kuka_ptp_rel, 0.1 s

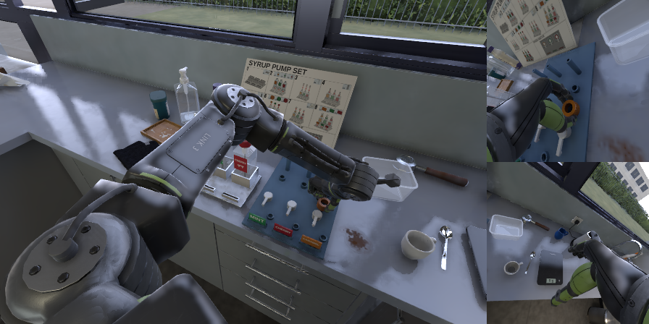R joints 99 23 -62 80 -119 100 -132, 585 -109 372, 0 0 -100, 100 0 0, 96, tips 15 -12 123, 21 106 124, 4 106 125, -13 107 122, -28 104 102. L joints 91 31 -117 88 57 -81 122, 559 241 28, 0 0 -100, -57 -82 0, 28, tips 15 -25 124, 24 -69 125, 6 -69 125, -10 -40 63, -21 -39 57. Torso joints 450. Base. Head 48 41. Camera 80 63 578, 50 56 -65, 74 -67 0

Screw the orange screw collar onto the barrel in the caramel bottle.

R: PTP_REL {A1 0.00, A2 0.05, A3 0.02, A4 0.11, A5 0.02, A6 0.04, A7 0.05}
L: PTP_REL {A1 0.71, A2 0.34, A3 0.52, A4 0.47, A5 0.67, A6 -1.16, A7 0.20}
L: GRIP(13.4)
